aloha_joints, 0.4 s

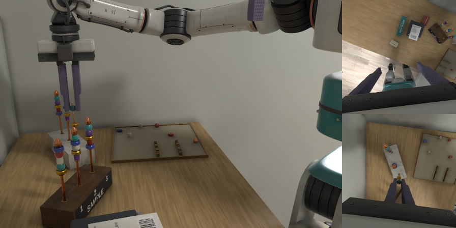R joints 49 72 -29 67 -109 105 -72, 419 -621 163, 0 0 -100, -85 53 0, 15. L joints 130 2 -92 77 -50 98 -103, 369 -51 403, 0 0 -100, 0 -100 0, 128. Torso joints 382. Base. Camera 770 158 416, -63 -71 -32, -75 66 0
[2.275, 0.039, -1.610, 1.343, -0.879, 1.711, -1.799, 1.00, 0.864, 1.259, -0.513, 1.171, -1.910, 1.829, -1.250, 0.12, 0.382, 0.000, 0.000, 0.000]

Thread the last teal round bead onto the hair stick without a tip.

[2.275, 0.039, -1.610, 1.344, -0.879, 1.711, -1.799, 1.00, 0.781, 1.260, -0.522, 1.170, -1.885, 1.740, -1.246, 0.24, 0.382, 0.000, 0.000, 0.000]
